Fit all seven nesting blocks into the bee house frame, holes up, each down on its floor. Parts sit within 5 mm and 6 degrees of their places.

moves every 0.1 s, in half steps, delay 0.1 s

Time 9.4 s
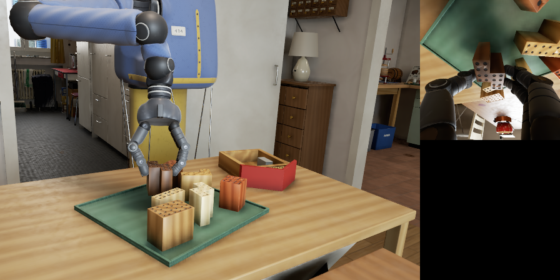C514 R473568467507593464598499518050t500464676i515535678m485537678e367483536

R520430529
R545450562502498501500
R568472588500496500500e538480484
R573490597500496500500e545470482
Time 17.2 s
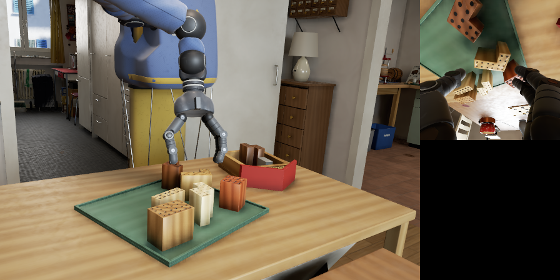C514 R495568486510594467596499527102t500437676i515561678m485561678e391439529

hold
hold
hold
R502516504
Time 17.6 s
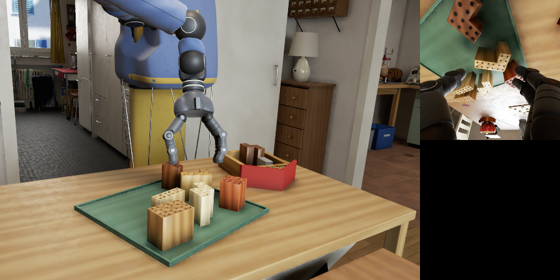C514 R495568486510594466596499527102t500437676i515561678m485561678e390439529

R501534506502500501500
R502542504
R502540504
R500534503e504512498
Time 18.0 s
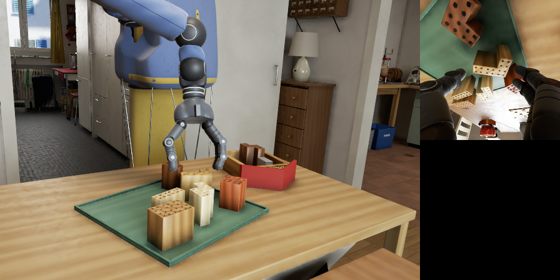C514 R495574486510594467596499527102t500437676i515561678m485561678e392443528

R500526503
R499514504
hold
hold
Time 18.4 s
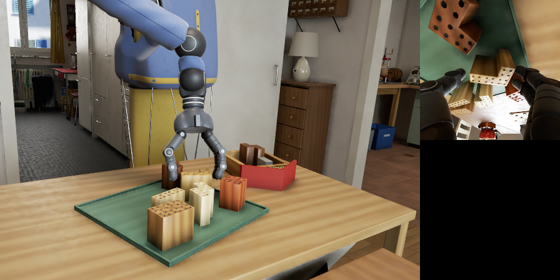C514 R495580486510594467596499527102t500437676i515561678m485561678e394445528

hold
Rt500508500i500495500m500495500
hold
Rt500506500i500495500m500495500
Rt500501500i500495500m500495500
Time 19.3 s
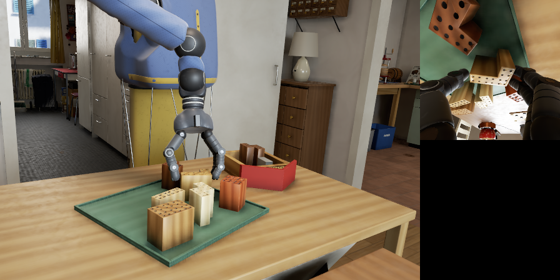C514 R495580486510594467596499527085t500444676i515553678m485552678e394445528

Rt500505500i500495500m500495500
Rt500499500i500501500m500495500
Rt500503500i500498500m500498500
Rt500510499i500493499m500494499
Rt500518499i500487499m500489499
Rt500519498i500486499m500487499
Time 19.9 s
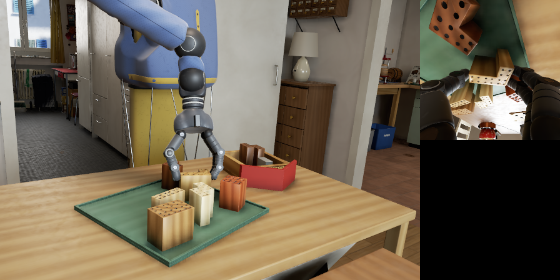C514 R495580486510594467596499527079t500448676i515550678m485548678e394445528

R502480501t500519498i500485499m500486499
R502446501m500485498
R502412504e480454509
R501390506e480442512
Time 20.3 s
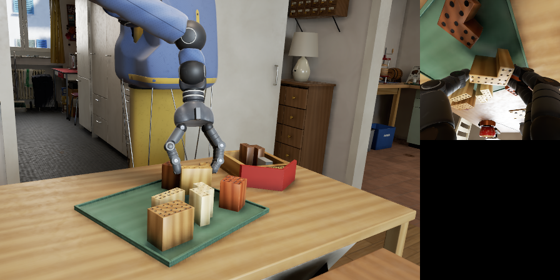C514 R495569486510594467596499527078t500448676i515550678m485548678e391440529

R513398523500490500500e483448512
R536424554500472500500e490458510
R554456579500456500500e501472506
R563482591502446501500
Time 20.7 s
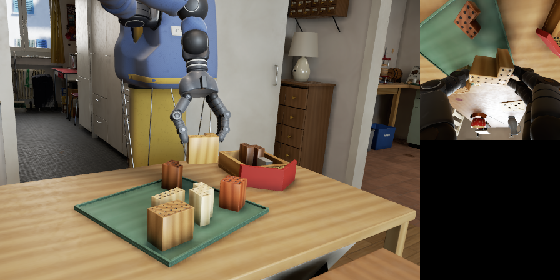C514 R500553494515594469592499540078t500448676i515550678m485548678e388432531

R564496592500442500500
R563502591500440500500e510500497
R560500591500438500500e514496498
R560500589501438498500e514498498
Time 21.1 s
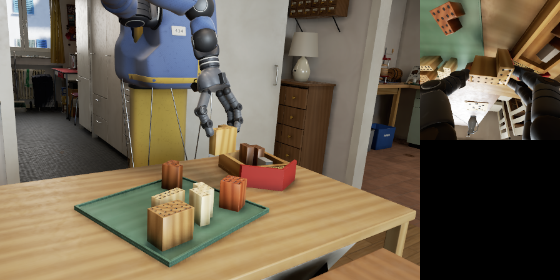C514 R514552513526594477566500575078t500448676i515550678m485548678e391430530

R558500585501438498500e520498498
R558500585501436498500
R561500584501436498500
R561500584501438498500e544494497
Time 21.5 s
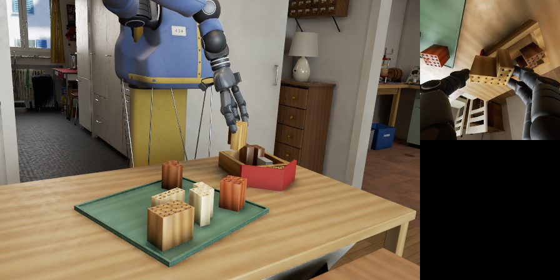C514 R526552532534594492525500597078t500448676i515550678m485548678e397429530

R561500587500438500500
R564500592500438500500
R566504594500442500500e575496499
R564508592501446498500e580492502
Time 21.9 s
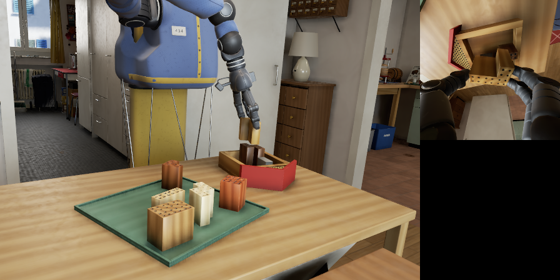C514 R540552551534594507478500598078t500448676i515550678m485548678e411428529

R554516576501456498500
R536528552500470500500
R518528529501484498500
R506514512501494498500
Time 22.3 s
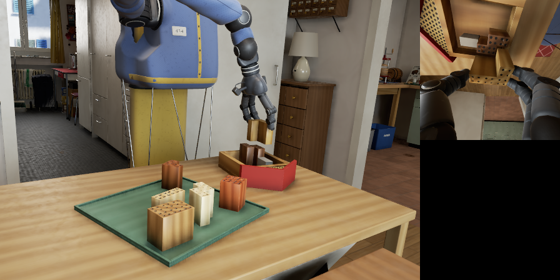C514 R550557566530594517451500587078t500448676i515550678m485548678e427428529

hold
hold
R502502501500502500500
R502506501500504500500
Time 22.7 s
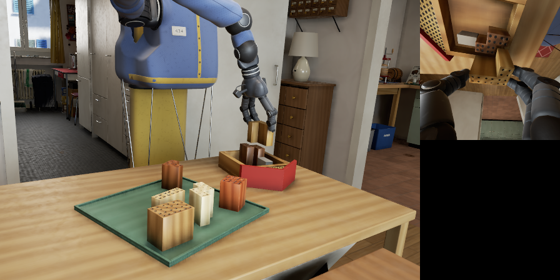C514 R550558566531594518451500587078t500448676i515550678m485548678e428430529

R500514500500504500500
R500520500
R498528499
R496532499
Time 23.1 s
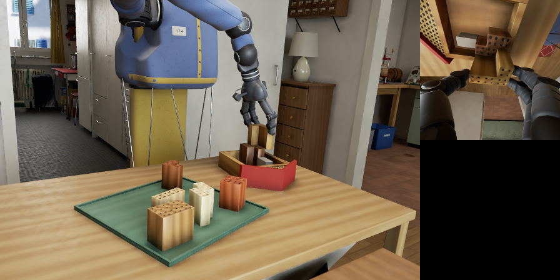C514 R550561566531593517452500588078t500448676i515550678m485548678e429432529

R497526500
R499518502
R500516503
R500516503e503502500
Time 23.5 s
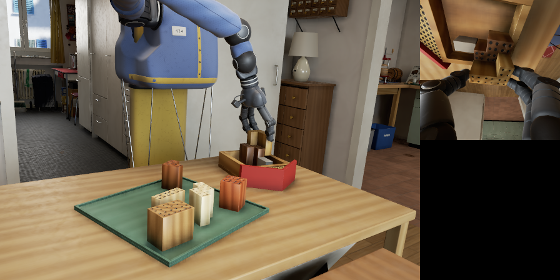C514 R549566565531593517452500588078t500448676i515550678m485548678e429435528

R500512503
hold
hold
hold
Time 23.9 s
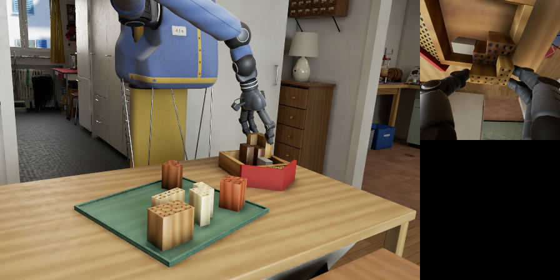C514 R549568565531593517452500588078t500448676i515550678m485548678e430436528

R500518503
R501538506
R501544506
R500534503500500500500
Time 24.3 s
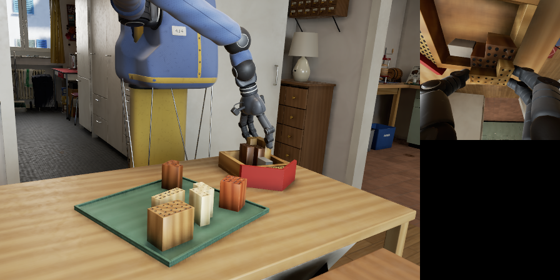C514 R549573566531594517452499588078t500448676i515550678m485548678e431439528

R500522503
R500512503
R500506503
hold
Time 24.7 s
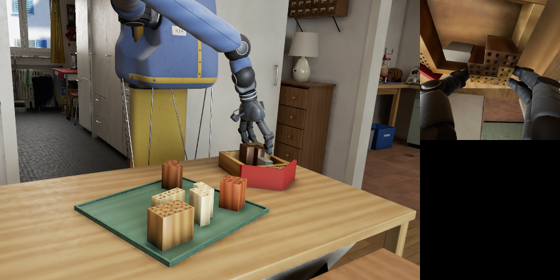C514 R549578566531594517452499588078t500448676i515550678m485548678e432443527

hold
Rt500509499i500492499m500493499
Rt500501500i500499500m500499500
Rt500499500i500501500m500501500
Rt500498500i500503500m500503500
R500502503t500497500i500504500m500504500
Rt500492500i500508500m500510500
hold
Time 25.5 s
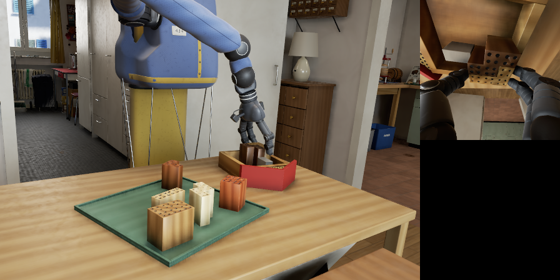C514 R549578566531593518452499588089t500443677i515555678m485553678e432443527

Rt500496500
hold
hold
R500480503
R500446503e491458505
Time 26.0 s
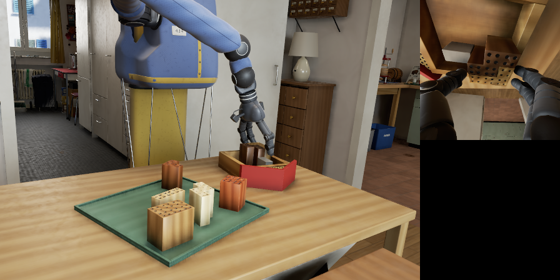C514 R549578566531593518452499588098t500439677i515559678m485559678e432443527

R486426489496496502500e477436507
R456428465489490507500e464428510
R429450441484486510500e456434511
R417478428480482512500e454448509
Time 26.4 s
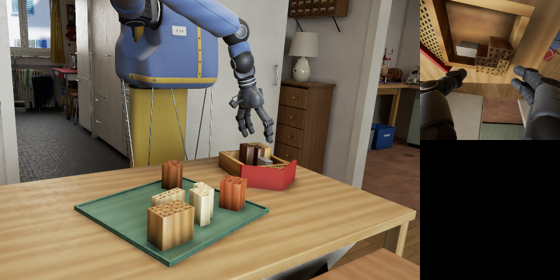C514 R543563560528595514448503585098t500439677i515559678m485559678e424428529

R413496423479478514500e457468506
R410502423478478518500e456492501
R410500423477476520500e460490502
R410500423475474521500e462500500
